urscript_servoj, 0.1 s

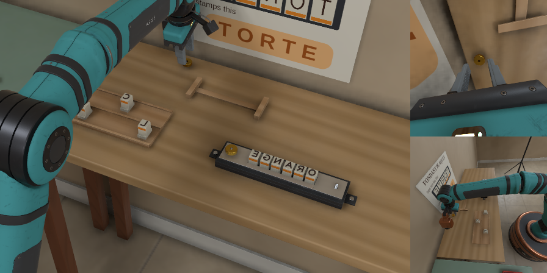R joints 4 24 74 0 69 -90, 945 -56 41, 21 -1 -98, -98 7 -21, 37. Camera -122 -441 897, 67 21 -71, 32 -95 2
servoj([0.0632, 0.4260, 1.2965, -0.0012, 1.2047, -1.5662])
rq_move(168)

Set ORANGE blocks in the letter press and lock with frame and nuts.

servoj([0.0650, 0.4285, 1.3131, -0.0009, 1.1855, -1.5681])
